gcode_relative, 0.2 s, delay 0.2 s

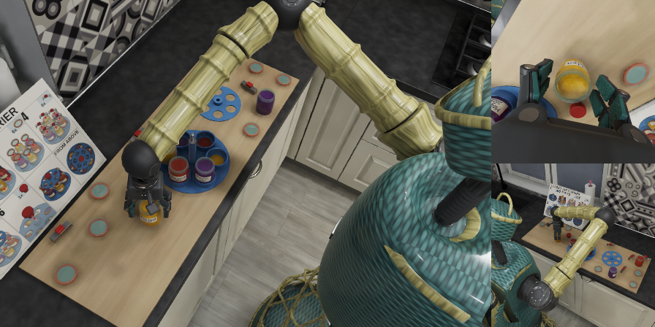R 639 173 987, 0 0 -100, 81 58 0, 76. Base. Camera 234 544 2036, 22 -51 -83, -84 -54 11

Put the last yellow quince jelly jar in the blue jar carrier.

G91 G1 X0.6 Y-0.2 Z-0.5
